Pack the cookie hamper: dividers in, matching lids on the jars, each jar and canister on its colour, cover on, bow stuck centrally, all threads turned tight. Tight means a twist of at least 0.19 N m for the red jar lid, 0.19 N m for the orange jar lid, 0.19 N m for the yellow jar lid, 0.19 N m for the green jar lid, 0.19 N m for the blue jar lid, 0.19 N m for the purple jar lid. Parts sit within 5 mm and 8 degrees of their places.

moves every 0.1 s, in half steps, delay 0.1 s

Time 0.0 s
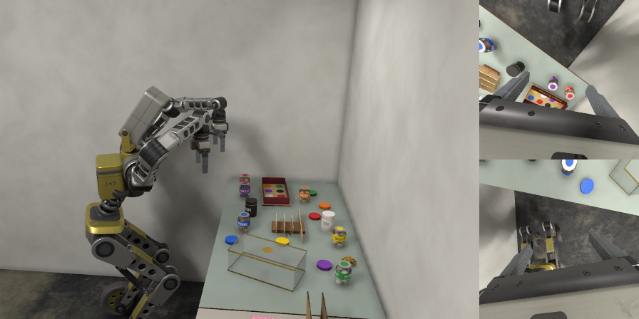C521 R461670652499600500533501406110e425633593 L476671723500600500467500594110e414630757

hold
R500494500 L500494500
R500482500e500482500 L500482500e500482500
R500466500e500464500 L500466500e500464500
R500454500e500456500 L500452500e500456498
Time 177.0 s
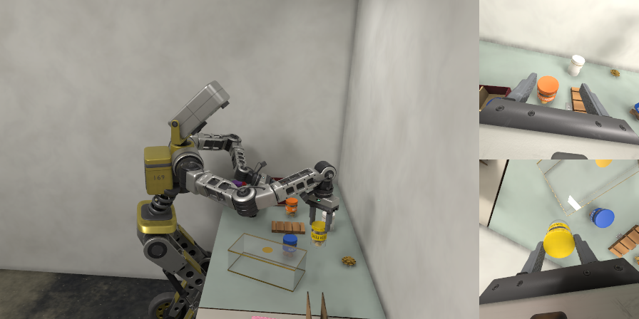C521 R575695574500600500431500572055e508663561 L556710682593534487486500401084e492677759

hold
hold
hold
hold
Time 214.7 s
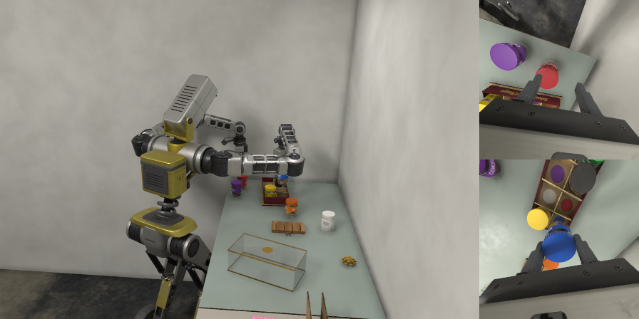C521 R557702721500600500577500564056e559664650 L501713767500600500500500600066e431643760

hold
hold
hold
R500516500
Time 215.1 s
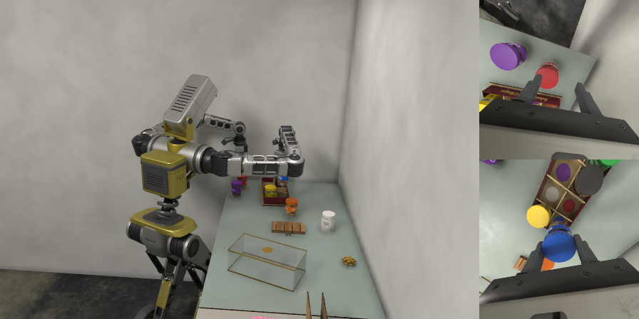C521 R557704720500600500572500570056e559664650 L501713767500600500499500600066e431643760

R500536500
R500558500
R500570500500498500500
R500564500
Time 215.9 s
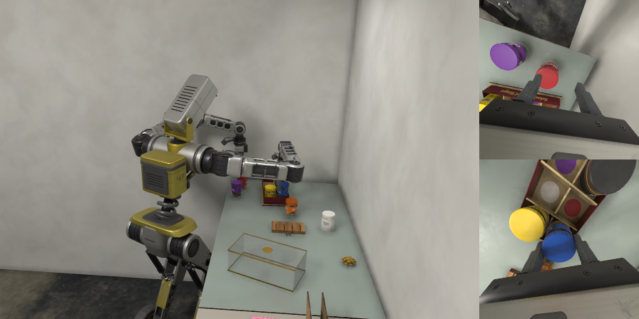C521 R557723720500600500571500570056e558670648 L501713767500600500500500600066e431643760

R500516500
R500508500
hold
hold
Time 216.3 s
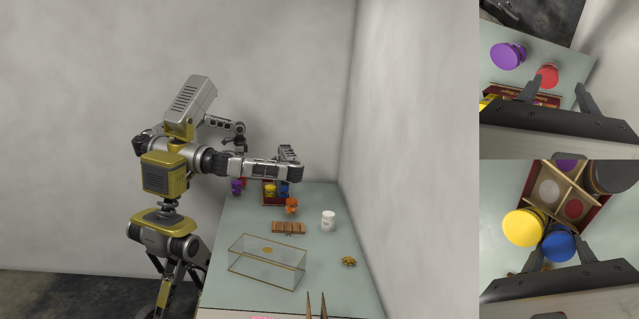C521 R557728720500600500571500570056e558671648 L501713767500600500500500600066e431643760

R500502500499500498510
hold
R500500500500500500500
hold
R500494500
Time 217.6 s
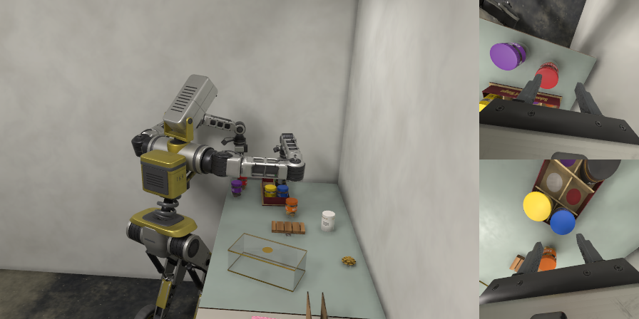C521 R559710711500600500571500570066e558665640 L501713767500600500500500600066e431643760

R522514398
R518520419
R512522446
R507516471
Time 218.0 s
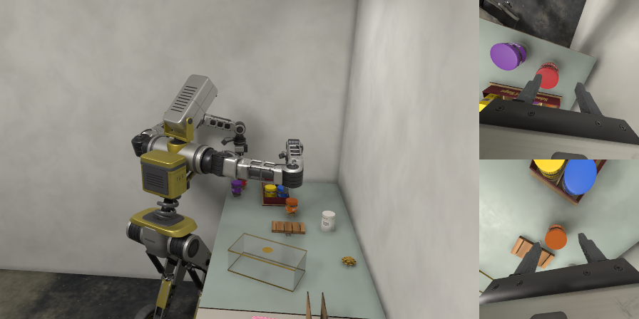C521 R564712690500600501571499570073e553664619 L501713767500600500500500600066e431643760

hold
hold
hold
R500518500
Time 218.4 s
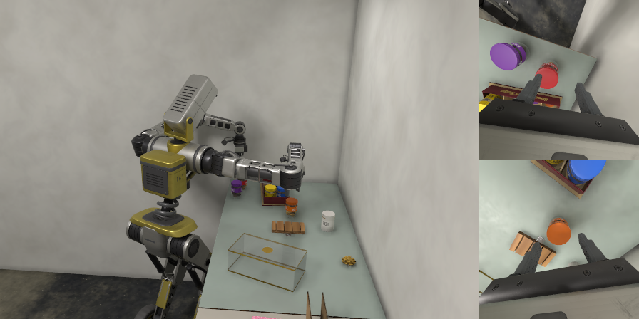C521 R565714687500600500571500570073e552663615 L501713767500600500499500600066e431643760

R500540500498500501500
R500558500
R500566500
R499552498
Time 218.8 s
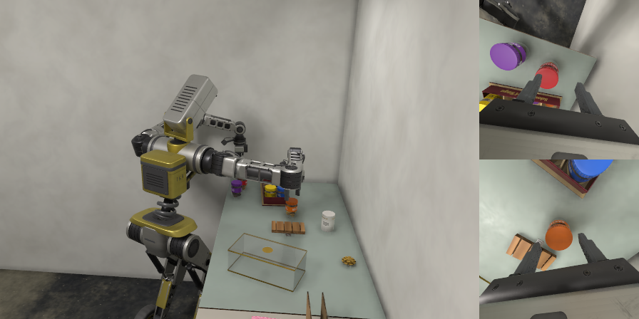C521 R565722687500600500571501570073e552664616 L501713767500600500499500600066e431643760

R500528500
R500510500
R498502501500500500460
R498500501500500500460
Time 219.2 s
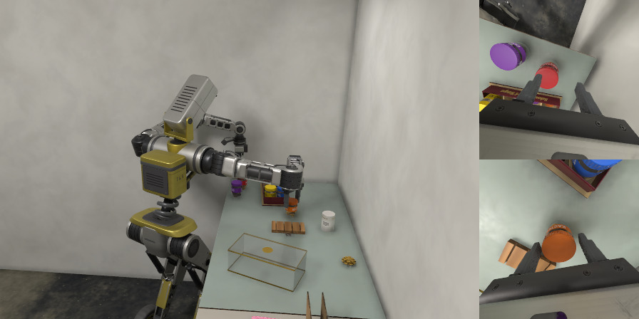C521 R565729686500600500571501570073e552665616 L501713767500600500500500600066e431643760

R500500500500500500460
R500500500500500500490
R500498500500500500490
R500488500500500500490
R500472503
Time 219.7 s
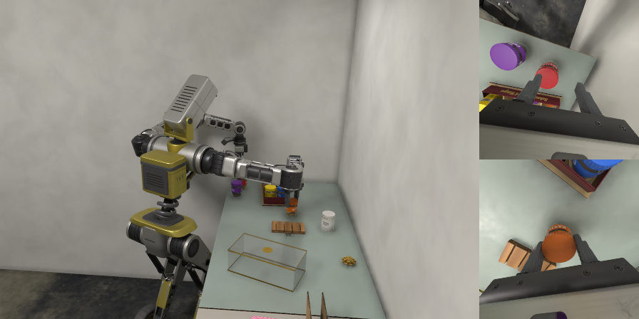C521 R565729686500600499571501570056e552665616 L501713767500600500499500600066e431643760

R496446514
R492424531
R485410560
R477406587e529494588 Le500498500
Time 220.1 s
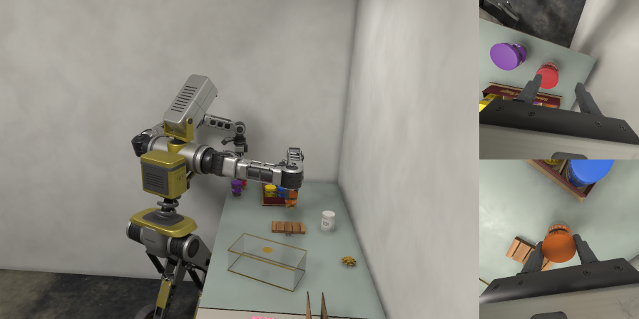C521 R564718690499600500571501570056e553664619 L501713767500600500499500600066e431643760

R469418607
R469436615
R467464619
R467484619
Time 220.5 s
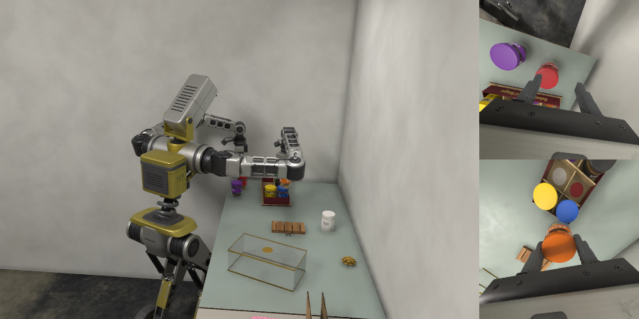C521 R558701712499600499571501570056e559663642 L501713767500600500499500600066e431643760

R467496619502500499500
R468500621
R468502621
R467504619e455488608 Le500500500
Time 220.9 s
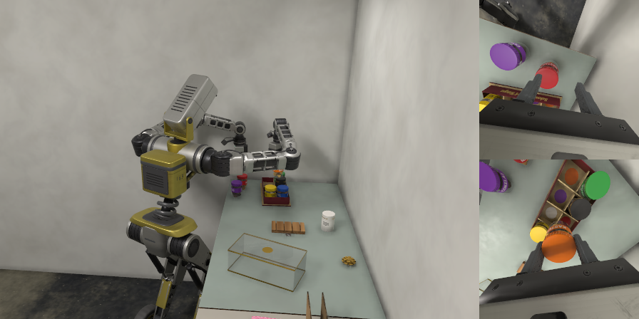C521 R550699738500600499571501570056e556662669 L501713767500600500499500600066e431643760

R469514612e447486599
R473522598e444496592
R483522569e456504560
R492520543
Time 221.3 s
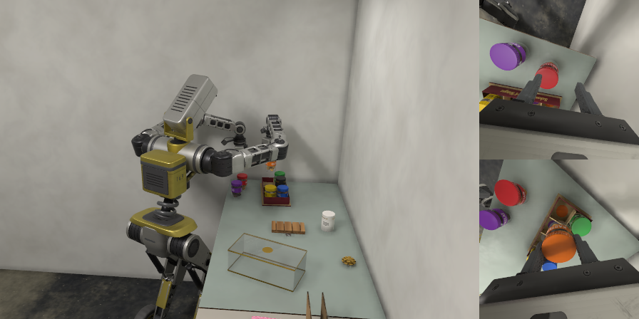C521 R544700760500600499571501570056e544660692 L501713767500600500499500600066e431643760

R498514520
hold
hold
hold
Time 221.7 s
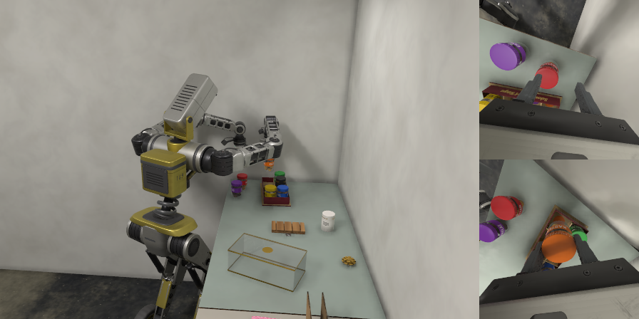C521 R542704768500600500571500570056e540661697 L501713767500600500499500600066e431642760

R500500500
R500502500
R500516500
R500536500
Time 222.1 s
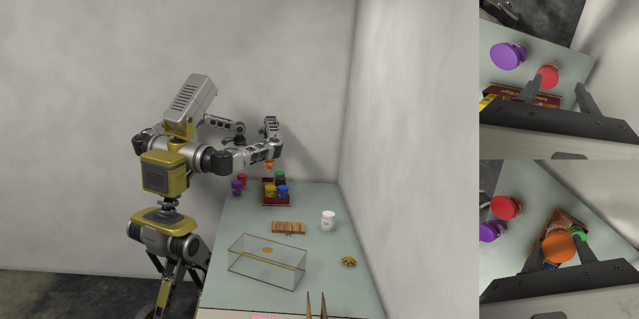C521 R542704768500600500571500570056e540661697 L501713767500600500500500600066e431642760

R500558500
R500570500
R500562500
R500548500
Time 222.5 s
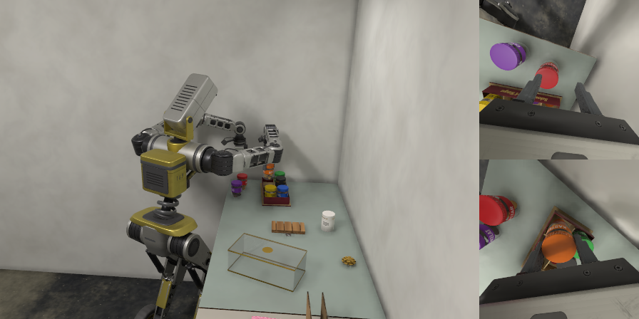C521 R542718768500600499571500570056e540667696 L501713767500600500500500600066e431642760

R500540500
R500538500
R500528500
R500518500
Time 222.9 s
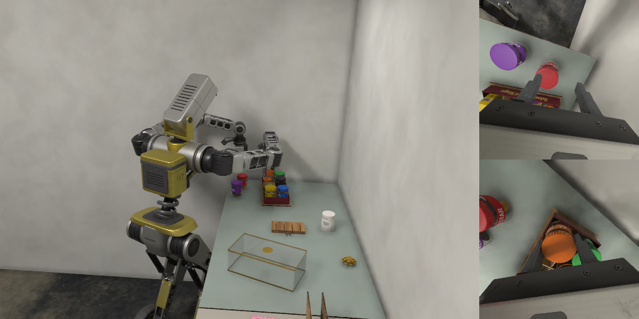C521 R542726768500600499571500570056e540672696 L501713767500600500499500600066e431642760

R500508500
hold
hold
R500502500500500500510 L488500492
R500500500 L470498480
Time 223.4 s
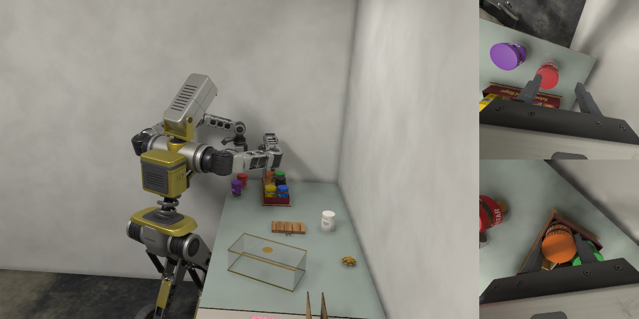C521 R542728768500600500571500570056e540673696 L501713767500600500499500600066e431642760

R500490500 L445498465
R499474498 L422500451
R496446498e507470499 L405498439e426456518
R489430499e507462499 L398498434e427454509
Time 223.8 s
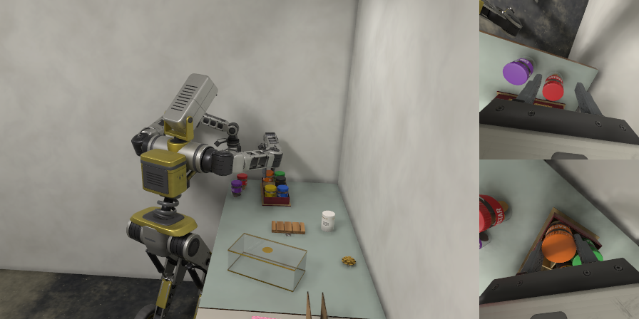C521 R542726768500600500571500570065e540672696 L490713760500600500500500600066e421637765

R466430494e504468499 L401500435e433462507
R440442491e503478497 L411500441e443470504
R412466485e502490499 L436500457e460478499
R394490482500500500507 L461502475
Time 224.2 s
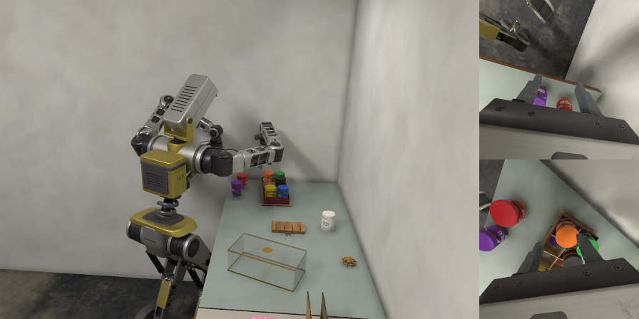C521 R534711766500600500571500570066e541665695 L469713746501600500500500600066e406628766

R391508482 L483502489
R399520483
R427522488
R457520492
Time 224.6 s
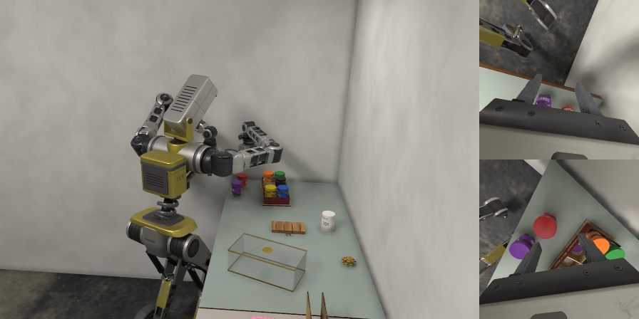C521 R511712762501600500571500570073e540667697 L464713743500600500499500600066e403626766

R479512497
hold
hold
hold
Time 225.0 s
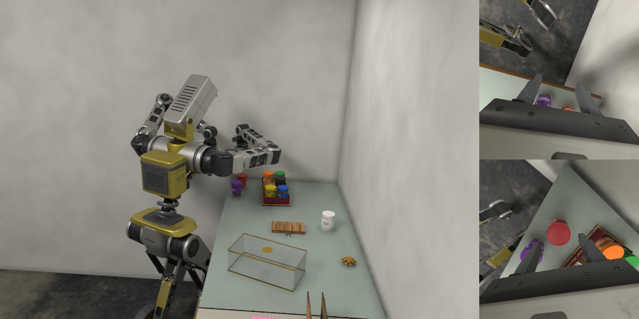C521 R505714761500600500571500570073e539669698 L464713743500600500499500600066e403626766

hold
R502518499
R500538497
R500558497
R500568497
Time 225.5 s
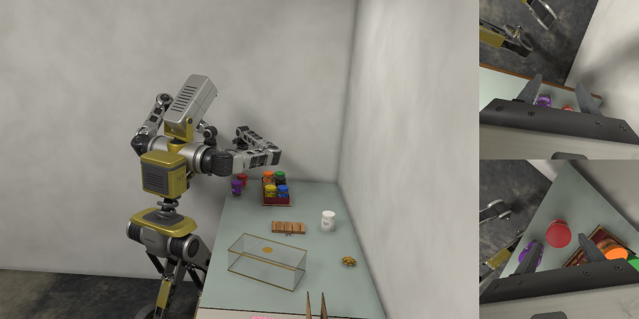C521 R505718761500600500571500570073e539671697 L464713743500600500499500600066e403626766

R500552497501500502500
R500526500e502508496
R498510501e502496499
R498502501500500500460e500498500 L498500501
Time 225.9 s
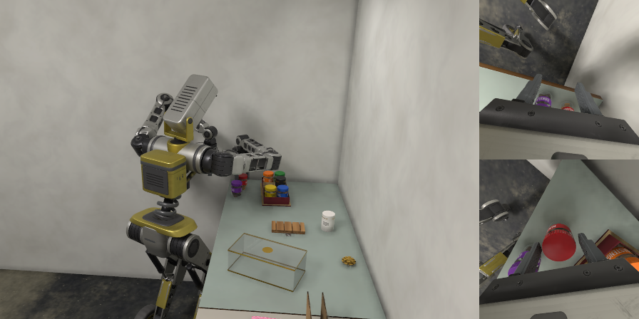C521 R506729760500600500571500570073e539676696 L464713743500600500499500600066e403626766

R500500500500500500460
R500500500500500500460
R500500500500500500490
R502498499500500500490
R509490495500500500490
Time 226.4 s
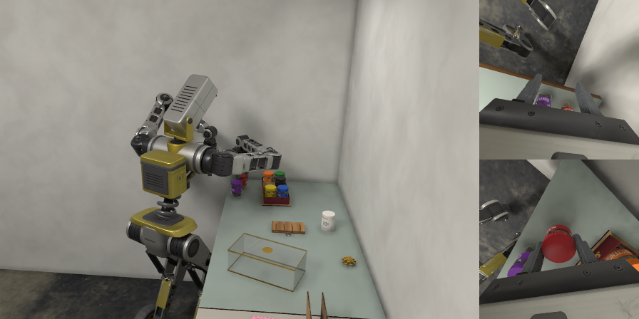C521 R505729761500600500571500570056e539676696 L464713743500600500499500600066e403626766

R522480489
R543460480
R562442471
R580428462
